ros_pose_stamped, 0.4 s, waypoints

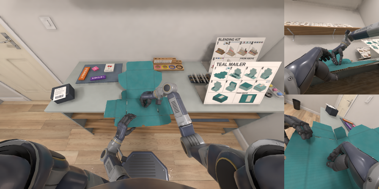R 466 -15 20, -14 17 -98, 43 90 9, 6, tips 16 32 125, 21 51 126, 4 54 126, -13 51 121, -27 53 110. L 344 48 17, 68 -67 -30, -46 -7 -88, 63, tips 15 -8 125, 21 -86 126, 4 -85 125, -12 -86 122, -27 -88 109. Base. Head 0 52. Camera 104 -1 607, 62 0 -79, 0 -100 0
right_pose: {position: {x: 0.4659, y: -0.0149, z: 0.0199}, orientation: {x: -0.214, y: -0.971, z: -0.067, w: 0.085}}
right_gripper: {position: 0.0059}
right_thumb: {thumb_x: 0.0163, thumb_y: 0.0317, thumb_z: 0.1255}
right_index: {index_x: 0.0211, index_y: 0.0510, index_z: 0.1257}
right_middle: {middle_x: 0.0042, middle_y: 0.0542, middle_z: 0.1259}
right_ring: {ring_x: -0.0125, ring_y: 0.0508, ring_z: 0.1214}
right_little: {little_x: -0.0273, little_y: 0.0527, little_z: 0.1096}
left_pose: {position: {x: 0.3435, y: 0.0476, z: 0.0171}, orientation: {x: -0.447, y: 0.670, z: -0.581, w: 0.118}}
left_gripper: {position: 0.0626}
left_thumb: {thumb_x: 0.0150, thumb_y: -0.0081, thumb_z: 0.1246}
left_index: {index_x: 0.0209, index_y: -0.0860, index_z: 0.1255}
left_middle: {middle_x: 0.0038, middle_y: -0.0853, middle_z: 0.1254}
left_ring: {ring_x: -0.0125, ring_y: -0.0862, ring_z: 0.1218}
left_little: {little_x: -0.0274, little_y: -0.0878, little_z: 0.1093}
base: {forward: 0.0000, left: 0.0000, turn_left: 0.000}
head: {pan: -0.001, tilt: 0.908}

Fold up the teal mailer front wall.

right_pose: {position: {x: 0.4636, y: -0.0154, z: 0.0049}, orientation: {x: -0.215, y: -0.970, z: -0.064, w: 0.093}}
right_gripper: {position: 0.0000}
right_thumb: {thumb_x: 0.0164, thumb_y: 0.0508, thumb_z: 0.1199}
right_index: {index_x: 0.0200, index_y: 0.0441, index_z: 0.1225}
right_middle: {middle_x: 0.0042, middle_y: 0.0484, middle_z: 0.1231}
right_ring: {ring_x: -0.0125, ring_y: 0.0507, ring_z: 0.1211}
right_little: {little_x: -0.0272, little_y: 0.0527, little_z: 0.1096}
left_pose: {position: {x: 0.3448, y: 0.0480, z: 0.0174}, orientation: {x: -0.448, y: 0.670, z: -0.580, w: 0.118}}
left_gripper: {position: 0.0625}
left_thumb: {thumb_x: 0.0153, thumb_y: -0.0076, thumb_z: 0.1246}
left_middle: {middle_x: 0.0038, middle_y: -0.0850, middle_z: 0.1254}
left_ring: {ring_x: -0.0125, ring_y: -0.0860, ring_z: 0.1218}
base: {forward: 0.0000, left: 0.0001, turn_left: 0.000}
head: {pan: -0.002, tilt: 0.907}
